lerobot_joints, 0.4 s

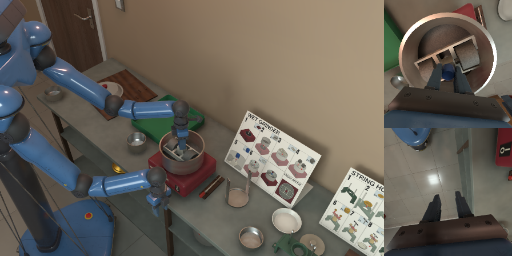R joints 6 24 88 0 -111 41, 568 -268 917, 0 0 -100, 73 68 0, 36. L joints -16 49 56 0 -105 -156, 670 47 987, 0 0 -100, 15 -99 0, 31. Torso joints 712. Base. Camera 656 -1190 2278, 4 72 -69, 100 -5 0
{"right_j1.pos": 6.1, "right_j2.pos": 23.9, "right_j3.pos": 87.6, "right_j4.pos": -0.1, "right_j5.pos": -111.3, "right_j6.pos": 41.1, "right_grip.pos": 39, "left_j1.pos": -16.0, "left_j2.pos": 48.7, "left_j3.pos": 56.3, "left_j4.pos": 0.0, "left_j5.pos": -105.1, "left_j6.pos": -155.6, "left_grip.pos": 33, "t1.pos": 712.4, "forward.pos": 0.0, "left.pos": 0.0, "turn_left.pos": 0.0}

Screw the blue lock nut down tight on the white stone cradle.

{"right_j1.pos": 6.1, "right_j2.pos": 23.9, "right_j3.pos": 87.4, "right_j4.pos": -0.1, "right_j5.pos": -111.2, "right_j6.pos": 41.1, "right_grip.pos": 39, "left_j1.pos": -15.9, "left_j2.pos": 48.6, "left_j3.pos": 56.4, "left_j4.pos": 0.5, "left_j5.pos": -105.1, "left_j6.pos": -165.3, "left_grip.pos": 44, "t1.pos": 712.4, "forward.pos": 0.0, "left.pos": 0.0, "turn_left.pos": 0.0}
